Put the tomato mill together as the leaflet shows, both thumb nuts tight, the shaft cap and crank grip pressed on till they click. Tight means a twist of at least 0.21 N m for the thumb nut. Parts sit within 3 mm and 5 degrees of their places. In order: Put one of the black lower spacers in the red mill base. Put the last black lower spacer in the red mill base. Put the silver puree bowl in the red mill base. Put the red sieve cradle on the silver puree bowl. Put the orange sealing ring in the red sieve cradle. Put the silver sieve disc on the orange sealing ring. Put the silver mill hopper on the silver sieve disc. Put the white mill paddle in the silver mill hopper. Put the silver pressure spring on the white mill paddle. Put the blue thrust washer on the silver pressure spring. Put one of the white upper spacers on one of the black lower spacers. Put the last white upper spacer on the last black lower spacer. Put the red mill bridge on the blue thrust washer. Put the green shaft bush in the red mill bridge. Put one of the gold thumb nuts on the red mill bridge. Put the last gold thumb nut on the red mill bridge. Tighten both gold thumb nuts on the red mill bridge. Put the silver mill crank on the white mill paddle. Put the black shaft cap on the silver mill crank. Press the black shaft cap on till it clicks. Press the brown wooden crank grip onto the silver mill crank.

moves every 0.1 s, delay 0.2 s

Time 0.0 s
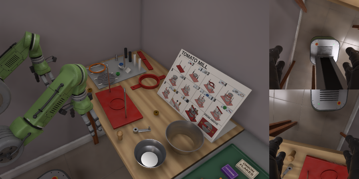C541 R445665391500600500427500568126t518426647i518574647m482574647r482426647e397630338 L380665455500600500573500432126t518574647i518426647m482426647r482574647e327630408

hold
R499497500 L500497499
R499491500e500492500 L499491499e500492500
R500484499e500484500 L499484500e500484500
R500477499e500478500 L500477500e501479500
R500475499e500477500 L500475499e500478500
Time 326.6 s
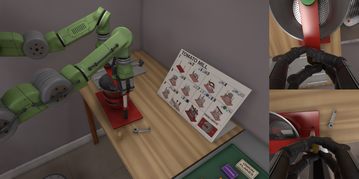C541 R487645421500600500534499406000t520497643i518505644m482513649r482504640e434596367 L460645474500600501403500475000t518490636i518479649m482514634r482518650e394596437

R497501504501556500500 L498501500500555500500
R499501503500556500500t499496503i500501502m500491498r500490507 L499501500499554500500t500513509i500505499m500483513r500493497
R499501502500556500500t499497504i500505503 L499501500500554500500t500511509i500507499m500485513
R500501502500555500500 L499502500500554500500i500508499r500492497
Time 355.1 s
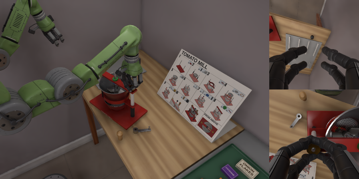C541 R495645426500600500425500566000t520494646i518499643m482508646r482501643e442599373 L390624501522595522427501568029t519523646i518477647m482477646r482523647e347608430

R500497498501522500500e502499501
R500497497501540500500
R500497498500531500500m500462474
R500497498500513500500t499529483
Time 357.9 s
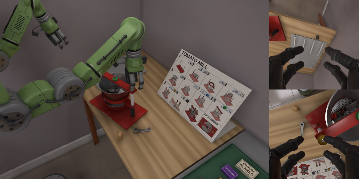C541 R498636419500600500475500597041t519471647i518529647m482529647r482471647e444598370 L397624494521595523427500568043t519530646i518470647m482470647r482530647e348608427

R509519476499519500500
R509528475499519500500
R509535475500519500500
R510537476500519500500
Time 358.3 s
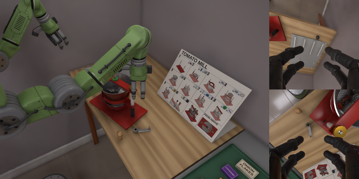C541 R503640410500600500503500600041t519471647i518529647m482529647r482471647e445603365 L397624494521595522427500568043t519530646i518470647m482470647r482530647e348608427

R510539476500519499500
R509538476500519499500
R508539476500519499500
R508537477500518499500
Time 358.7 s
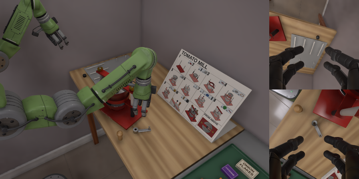C541 R507656399500600500531500595041t519471647i518529647m482529647r482471647e444615360 L397624494521595522427500568043t519530646i518470647m482470647r482530647e348608427

R507531480500516499500
R506523485500512500500
R503512491500506500500
R500503497500502499500
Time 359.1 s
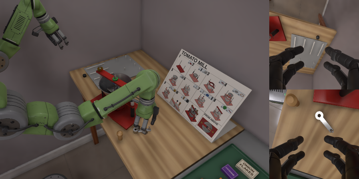C541 R511672390500600500555500583041t519471647i518529647m482529647r482471647e443622355 L397624494521595522427500568043t519530646i518470647m482470647r482530647e348608427

hold
hold
hold
hold
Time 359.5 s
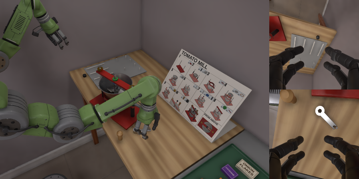C541 R512676388500600500560500580041t519471647i518529647m482529647r482471647e443623354 L397624494521595522427500568043t519530646i518470647m482470647r482530647e348608427

L500498499
L500497499
hold
hold
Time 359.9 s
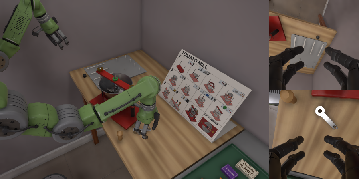C541 R512675388500600500560500580041t519471647i518529647m482529647r482471647e443623354 L397624494521595522427500568043t519530646i518470647m482470647r482530647e348608427

hold
R499499500 B500503500
B502514500
B504527500
B505535500
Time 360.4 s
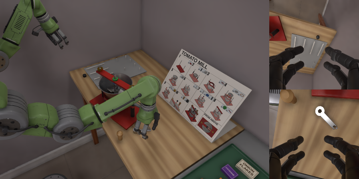C541 R512676388500600500560500580041t519471647i518529647m482529647r482471647e443623354 L397623494521595523427500568043t519530646i518470647m482470647r482530647e348608427

B505533500
B504523500
hold
hold
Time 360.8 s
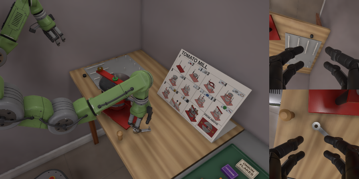C541 R503675399500600500560500580041t519471647i518529647m482529647r482471647e435623365 L389624505522595522427501568043t519530646i518470647m482470647r482530647e340608437

hold
hold
hold
hold
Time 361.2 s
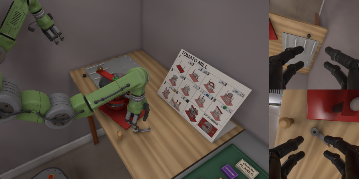C541 R503676400500600500560500580041t519471647i518529647m482529647r482471647e434623366 L388623505521595523427500568043t519530646i518470647m482470647r482530647e339607439

hold
hold
hold
hold
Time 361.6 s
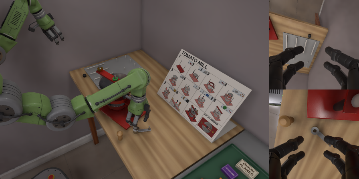C541 R502675400500600500560500580041t519471647i518529647m482529647r482471647e434623366 L387624506522595522427501568043t519530646i518470647m482470647r482530647e339608439

R502508495
R502515495501500500500
R500516498
R499512500
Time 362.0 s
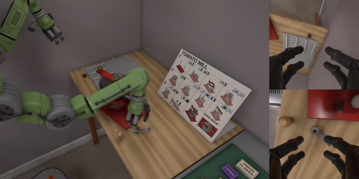C541 R503677400500600500560500580041t519471647i518529647m482529647r482471647e434623366 L388623506521595523427500568043t519530646i518470647m482470647r482530647e339607439

R498507501
hold
R499499499
hold
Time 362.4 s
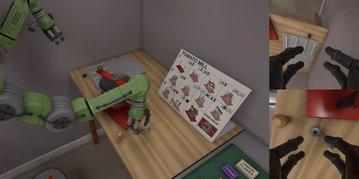C541 R503682399500600500560500580041t519471647i518529647m482529647r482471647e434625366 L388623506521595522427500568043t519530646i518470647m482470647r482530647e339608439

R499501499
R499509501
R498518503
R498522503
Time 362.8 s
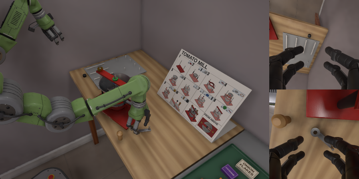C541 R503683399500600500560500580041t519471647i518529647m482529647r482471647e433625365 L388623506521595523427500568043t519530646i518470647m482470647r482530647e339608439

R499520501
R499514499
R499508499
R499503499
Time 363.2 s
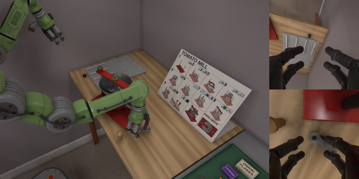C541 R503691400500600500560500580041t519471647i518529647m482529647r482471647e434626366 L388623506521595522427500568043t519530646i518470647m482470647r482530647e339608439

hold
hold
hold
hold
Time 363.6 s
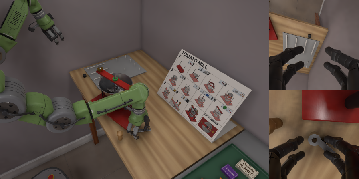C541 R503694400500600500560500580041t519471647i518529647m482529647r482471647e433626366 L388623506521595522427500568043t519530646i518470647m482470647r482530647e339608439

R499500500
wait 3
Rt500505500i500494500m500494500r500506500
Rt500511500i500489500m500488500r500512500
Rt500512500i500488500m500487500r500512500
Rt500502500i500496499m500496499r500504499
Rt500509497i500486495m500486495r500514495
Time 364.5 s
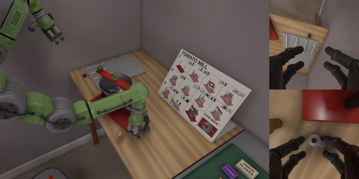C541 R503694400500600500560500580031t519476647i518524647m482524647r482476647e433626366 L388623506521595522427500568043t519530646i518470647m482470647r482530647e339608439

R499499500t500517493i500475489m500476489r500524489
Rt500523489i500469484m500471484r500529485
Ri500470485m500481489r500519490
Rt499522490i500469485m500481490r500519491
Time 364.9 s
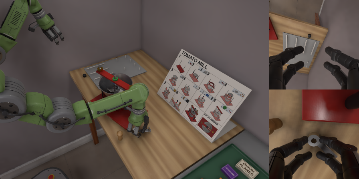C541 R503694400500600500560500580018t519482646i518517646m482507643r482493642e433626366 L388623506521595522427500568043t519530646i518470647m482470647r482530647e339608439

hold
Rr500518490
hold
hold
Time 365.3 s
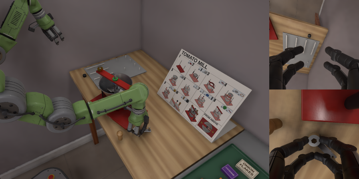C541 R503694400500600500560500580017t518483646i518517646m482505642r482495642e433626366 L388623506521595522427500568043t519530646i518470647m482470647r482530647e339607439

R499483499
R499467500
R499453501500501500500
R496447502
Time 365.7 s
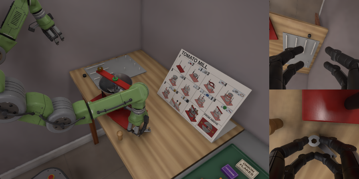C541 R503692400500600500560500580017t518483646i518517646m482505642r482495642e433626366 L388623506521595522427500568043t519530646i518470647m482470647r482530647e339608439

R495443506500504500500
R493444509500507501500
R491444511500508501500i499468484
R490445513499509501500
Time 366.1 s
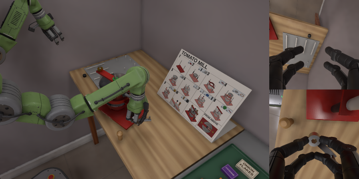C541 R502671401501600501562499579017t518484646i518517646m482505642r482495642e433623367 L388623506521595522427500568043t519530646i518470647m482470647r482530647e339607439

R487447516499511501500
R484449520500514501500
R480458523500516501500
R477469526500518500500
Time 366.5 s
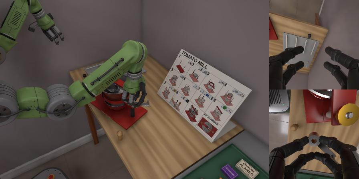C541 R498648407501600500572499569017t518484646i518517646m482505642r482495642e435613370 L388623506521595522427500568043t519530646i518470647m482470647r482530647e339607439

R476481527500519500500
R477488528500520500500
R478491527500519501500
R478491527501519501500i499468484e492486511 Le501501501
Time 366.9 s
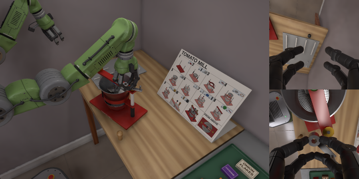C541 R489635418501600500587499549017t518484646i518517646m482505642r482495642e431600374 L388623506521595522427500568043t519530646i518470647m482470647r482530647e339607439

R478493526501519500500i499468484
R479494524501518500500i499468484
R483495519501514500500i498468484
R488495515500510500500i498468484
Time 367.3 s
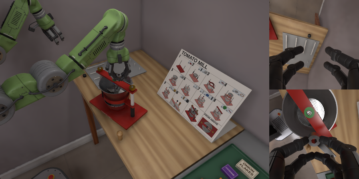C541 R480631430500600500598500522017t518484646i518517646m482505642r482495642e428596379 L388623506521595523427500568043t519530646i518470647m482470647r482530647e339608439

R492497508500506500500t501521491i498468484
R496498503501503500500i498468484
Ri498468484
R499499499i498469484
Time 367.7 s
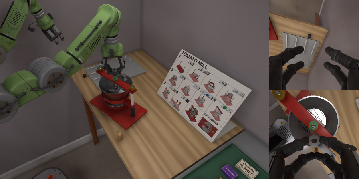C541 R475630437500600500600500506017t518483646i518517646m482505642r482495642e427595383 L388623506521595522427500568043t519530646i518470647m482470647r482530647e339608439

R499499499i498470485m500482490r500517491
Rt499520491i498471485
R499499500i498471486m500483491r500516491
R499501503498498500500i498471486
